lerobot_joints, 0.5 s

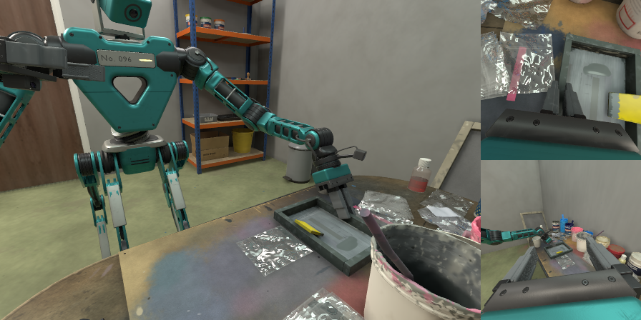R joints 14 32 4 135 -96 60 -29, 410 -120 359, 51 86 -7, 85 -49 18, 94. L joints 39 37 -28 61 -136 54 3, 633 398 23, 58 -1 -82, -1 -100 1, 13. Torso joints 32. Camera 905 -112 344, -79 51 -34, 54 84 2
{"right_j1.pos": 14.3, "right_j2.pos": 32.1, "right_j3.pos": 4.0, "right_j4.pos": 135.2, "right_j5.pos": -96.1, "right_j6.pos": 59.9, "right_j7.pos": -29.0, "right_grip.pos": 100, "left_j1.pos": 38.6, "left_j2.pos": 36.8, "left_j3.pos": -28.3, "left_j4.pos": 61.4, "left_j5.pos": -136.1, "left_j6.pos": 54.1, "left_j7.pos": 2.6, "left_grip.pos": 14, "t1.pos": 32.1}

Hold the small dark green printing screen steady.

{"right_j1.pos": 14.3, "right_j2.pos": 32.1, "right_j3.pos": 4.0, "right_j4.pos": 135.2, "right_j5.pos": -96.1, "right_j6.pos": 59.9, "right_j7.pos": -29.0, "right_grip.pos": 100, "left_j1.pos": 38.0, "left_j2.pos": 38.1, "left_j3.pos": -28.1, "left_j4.pos": 65.5, "left_j5.pos": -136.5, "left_j6.pos": 56.5, "left_j7.pos": 5.0, "left_grip.pos": 0, "t1.pos": 32.2}
